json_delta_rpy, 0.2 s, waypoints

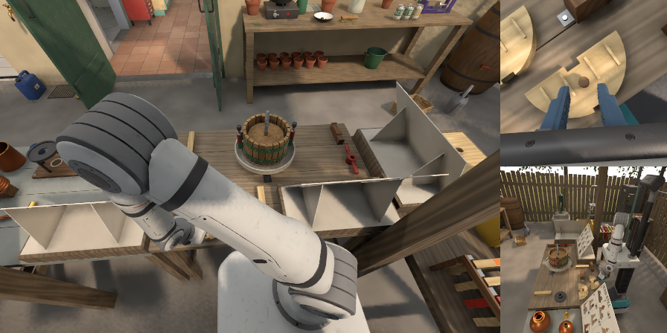R 296 294 68, 39 -24 -89, -51 -86 0, 32. Base. Head -5 53. Camera -3 144 819, 60 -5 -80, -8 -100 0

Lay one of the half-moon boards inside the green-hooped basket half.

{"arm": {"position": {"x": 9.6, "y": -5.8, "z": -20.0}, "rotation": {"roll": 1.5, "pitch": -0.5, "yaw": 0.1}}, "base": {"forward": 0.9, "left": 0.0, "turn_left": 0.0}, "head": {"pan": -0.1, "tilt": 0.0}}
